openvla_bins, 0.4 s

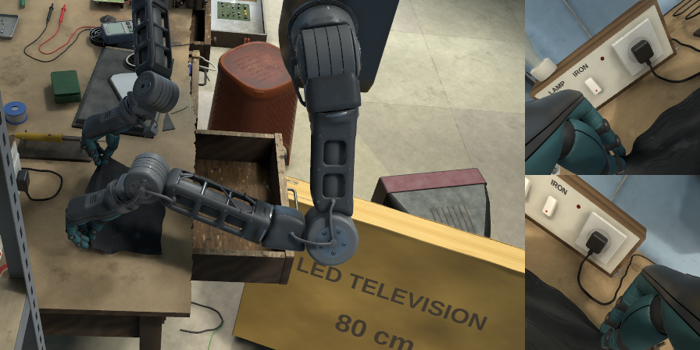R -360 -36 1511, -20 69 69, -98 -11 -18, 0, tips 14 39 125, 21 50 125, 4 50 125, -13 47 122. L -352 118 1373, -20 70 69, 98 11 17, 0, tips 16 -39 125, 22 -51 126, 4 -48 125, -12 -47 122. Base. Camera 1870, 13 -70 -70

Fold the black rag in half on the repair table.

177 113 122 127 103 159 0 128 128 128 128 128 128 128 128 128 128 128 128 171 115 124 128 104 160 0 128 128 128 128 128 128 128 128 128 128 128 128 128 128 128
